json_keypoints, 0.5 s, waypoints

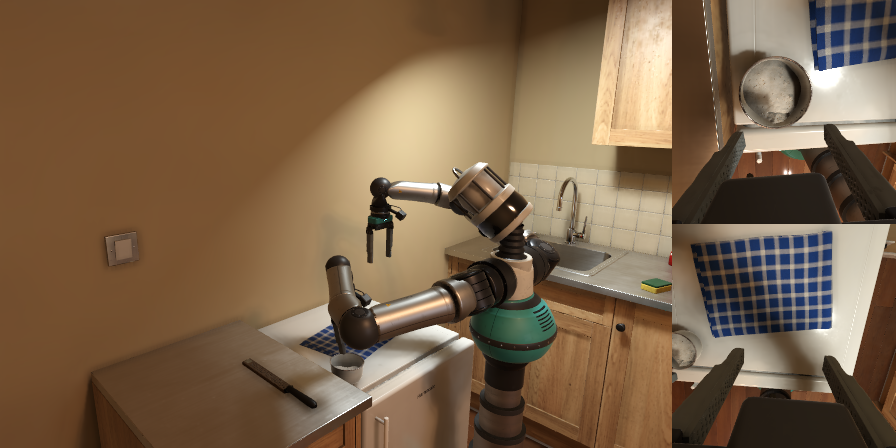R 462 0 290, 0 0 -100, 0 -100 0, 80. L 325 265 132, -4 -19 -98, 14 -97 19, 80. Camera -546 1141 779, 71 -66 -24, -68 -73 0
{"right": {"points": [461.8, -0.2, 410.4, 461.9, 49.9, 290.4, 461.9, -50.1, 290.4]}, "left": {"points": [330.1, 287.8, 249.8, 332.1, 215.9, 141.5, 318.4, 313.2, 122.9]}}

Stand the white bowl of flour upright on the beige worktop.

{"right": {"points": [462.1, -0.3, 410.3, 462.2, 49.7, 290.4, 462.2, -50.3, 290.3]}, "left": {"points": [353.9, 214.1, 241.8, 353.6, 163.6, 122.1, 351.4, 263.6, 121.6]}}
